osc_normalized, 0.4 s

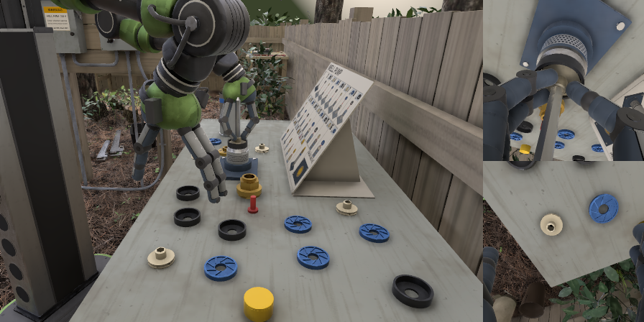R 600 -221 145, 0 0 -100, 100 0 0, 126, tips 0 -75 146, 12 74 147, -12 74 147. L 526 171 99, 14 -27 -95, 73 67 -9, 10, tips 0 11 144, 12 -14 145, -12 -19 148. Base. Camera 887 -604 365, -39 84 -37, 91 42 1

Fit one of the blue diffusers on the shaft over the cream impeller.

[0.002, 0.002, -0.001, 0.000, 0.000, 0.000, -1.00, 0.000, 0.000, 0.000, 0.000, 0.000, 0.000, 0.000, 0.000, 0.000, -0.106, -0.001, 0.256, 0.036, 0.017, 0.159, -0.06, 0.000, 0.188, 0.000, 0.000, -0.171, -0.001, 0.000, -0.160, -0.007, 0.000, 0.000, 0.000]
